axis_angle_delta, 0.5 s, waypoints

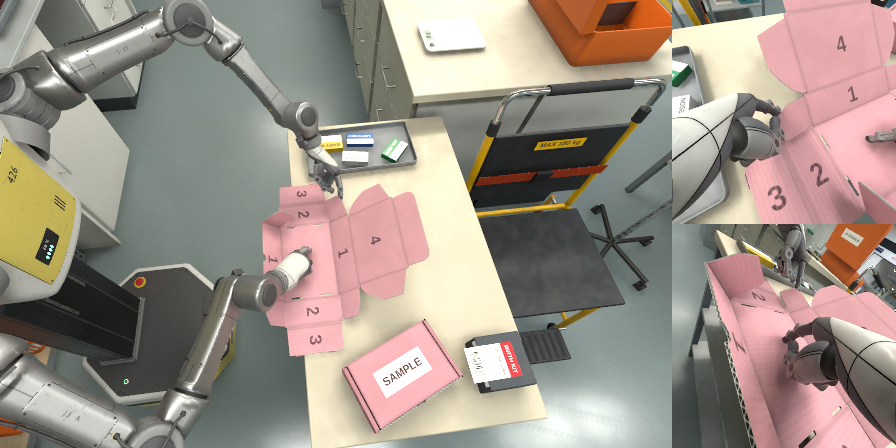R 614 -42 759, 10 12 -99, 69 70 16, 0, tips 27 85 101, 31 119 131, 6 43 70, -10 40 64. L 694 183 806, -37 -47 -80, -93 15 34, 0, tips 27 -86 102, 30 -121 131, 6 -44 71, -11 -41 63. Base. Camera 671 -431 1728, 6 48 -88, 99 -12 0

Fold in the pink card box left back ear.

right position: -0.3 -0.4 -1.3; rotation: -0.82 0.57 -0.06 3.4; thumb: 0.0 0.0 0.1; index: -0.4 -2.6 0.5; middle: -0.1 0.0 -0.1; ring: 0.0 0.0 0.0
left position: -5.4 -3.7 2.1; rotation: -0.64 -0.77 0.10 9.7; thumb: 0.0 0.0 0.0; index: 0.1 0.1 0.1; middle: 0.0 0.1 -0.1; ring: 0.0 0.0 0.0
base: 0.0 0.0 0.0
